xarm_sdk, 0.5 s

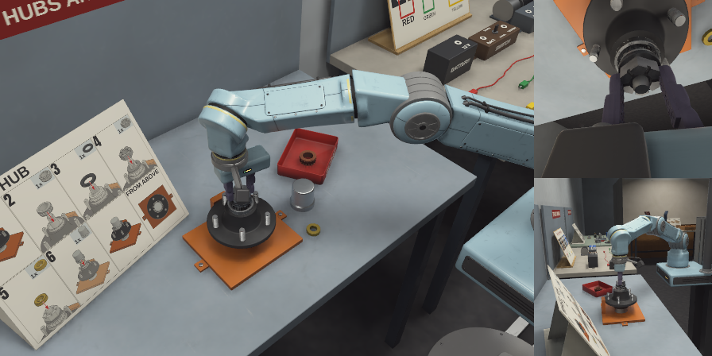R 526 538 1016, 0 0 -100, -19 -98 0, 35. Base. Camera -83 948 1755, 56 -46 -69, -64 -77 0
arm.set_servo_cartesian([525.8, 537.9, 1016.5, 179.9, -0.1, -10.7])
arm.set_gripper_position(411)
base.move(0.0, 0.0, 0.0)

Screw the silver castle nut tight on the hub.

arm.set_servo_cartesian([538.6, 526.1, 1014.3, 179.4, 0.0, -70.5])
arm.set_gripper_position(2)
base.move(0.0, -0.1, 0.0)
